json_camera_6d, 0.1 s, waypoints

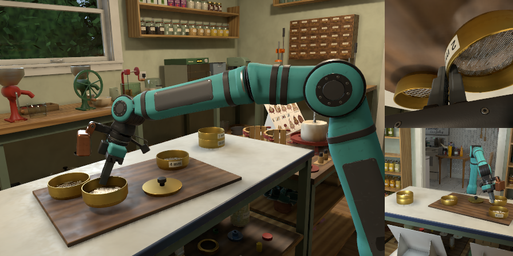R -268 156 924, -37 93 7, 34 21 -92, 4. Camera 1283, -4 -97 -23
{"arm": {"position": [-0.268, 0.156, 0.924], "rotation": [0.863, 0.314, 0.395, 0.344, 0.207, -0.916], "gripper": 0.004}}

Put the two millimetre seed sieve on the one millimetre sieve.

{"arm": {"position": [-0.217, 0.122, 0.983], "rotation": [0.916, 0.372, 0.147, 0.063, 0.230, -0.971], "gripper": 0.000}}
